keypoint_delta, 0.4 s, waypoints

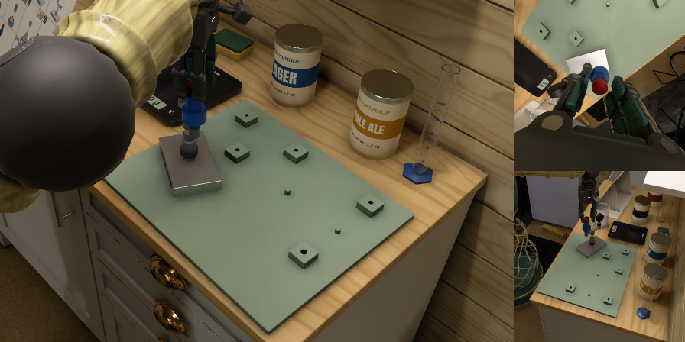R -64 583 846, -1 100 0, -25 0 -97, 37. Camera 827, 4 68 74, 100 -6 0

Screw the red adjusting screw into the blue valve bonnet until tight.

R500500501453499490547499507
